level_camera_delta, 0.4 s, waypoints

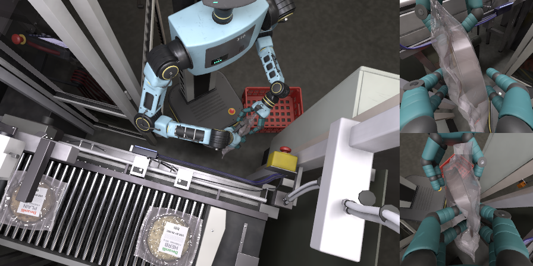R 183 1213 277, 46 86 23, 63 -14 -76, 2, tips 17 -4 125, 19 14 132, -19 15 132, -19 -3 125. L 230 1251 340, -59 56 -58, -63 13 77, 67, tips 18 42 131, 19 -41 131, -19 -41 131, -19 42 131. Camera 2010, 1 97 24, 100 -1 0

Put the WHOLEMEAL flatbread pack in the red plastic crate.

R500499500500500500498t501520488i500454462m500452461r500531476 L500500500500500500486t500492500i500508500m500508500r500492500
